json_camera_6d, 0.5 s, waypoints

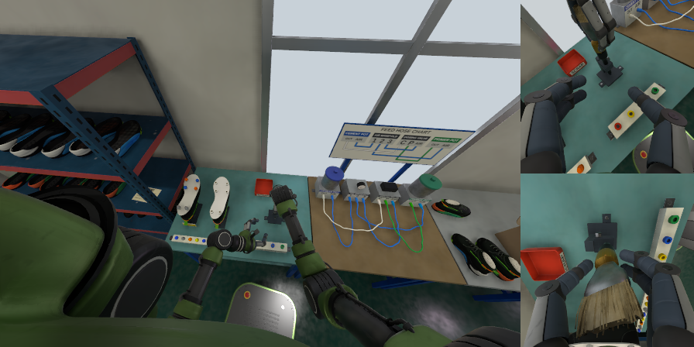R 90 173 932, 1 61 79, -4 79 -61, 37, tips 0 -29 146, 12 25 146, -12 25 146. L -1 263 824, 48 -18 86, 62 76 -19, 59, tips 0 39 146, 12 -37 146, -12 -37 146. Base. Camera 1023, 0 -61 -79
{"right": {"position": [0.090, 0.173, 0.932], "rotation": [0.999, 0.025, -0.025, -0.035, 0.790, -0.612], "gripper": 0.037, "thumb": [0.000, -0.029, 0.146], "index": [0.012, 0.025, 0.146], "middle": [-0.012, 0.025, 0.146]}, "left": {"position": [-0.001, 0.263, 0.824], "rotation": [0.624, -0.622, -0.472, 0.620, 0.763, -0.186], "gripper": 0.059, "thumb": [0.000, 0.039, 0.146], "index": [0.012, -0.037, 0.146], "middle": [-0.012, -0.037, 0.146]}, "base": [0.000, 0.000, 0.000]}

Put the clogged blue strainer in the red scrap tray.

{"right": {"position": [0.090, 0.174, 0.933], "rotation": [0.402, 0.721, -0.565, -0.916, 0.317, -0.246], "gripper": 0.042, "thumb": [0.000, -0.030, 0.146], "index": [0.012, 0.029, 0.147], "middle": [-0.012, 0.029, 0.146]}, "left": {"position": [-0.001, 0.262, 0.824], "rotation": [0.624, -0.623, -0.472, 0.620, 0.762, -0.187], "gripper": 0.060, "thumb": [0.000, 0.040, 0.145], "index": [0.012, -0.038, 0.146], "middle": [-0.012, -0.038, 0.146]}, "base": [0.000, 0.000, 0.000]}
